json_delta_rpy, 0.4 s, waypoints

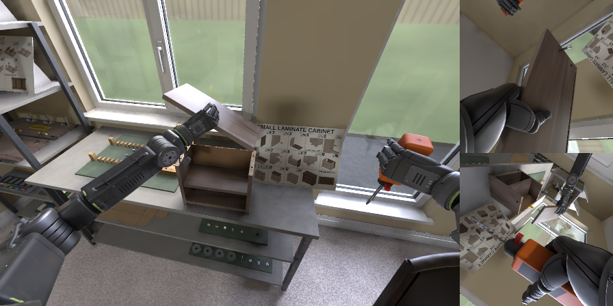R 537 -269 1207, 95 -25 -19, 24 97 -4, 38, tips 5 2 106, 17 61 109, 3 45 101, -10 45 98, -27 63 93. L 687 193 1190, 100 2 -1, -2 90 -44, 1, tips 28 -33 102, 18 -52 107, 3 -42 103, -11 -52 103, -23 -53 92. Base. Head 12 38. Camera 140 18 1482, 77 16 -62, 21 -98 0

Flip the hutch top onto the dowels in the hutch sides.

{"right": {"position": {"x": -0.8, "y": 0.0, "z": 0.6}, "rotation": {"roll": 0.1, "pitch": 0.1, "yaw": 0.0}, "grip": 0.30, "thumb": {"thumb_x": -1.8, "thumb_y": 18.8, "thumb_z": 1.0}, "index": {"index_x": -0.5, "index_y": -19.0, "index_z": -3.0}, "middle": {"middle_x": 0.9, "middle_y": -10.8, "middle_z": -6.8}, "ring": {"ring_x": 0.9, "ring_y": -9.5, "ring_z": -5.5}, "little": {"little_x": 0.0, "little_y": -0.5, "little_z": 0.1}}, "left": {"position": {"x": -1.0, "y": 0.2, "z": -8.8}, "rotation": {"roll": -17.1, "pitch": -0.8, "yaw": 0.6}, "grip": 0.00, "thumb": {"thumb_x": -7.2, "thumb_y": -40.3, "thumb_z": -32.4}, "index": {"index_x": -2.7, "index_y": 36.3, "index_z": -20.8}, "middle": {"middle_x": 1.7, "middle_y": 7.9, "middle_z": -4.9}, "ring": {"ring_x": 0.1, "ring_y": 0.1, "ring_z": 0.0}, "little": {"little_x": 0.1, "little_y": 0.1, "little_z": 0.0}}, "base": {"forward": 0.0, "left": 0.1, "turn_left": 0.0}}
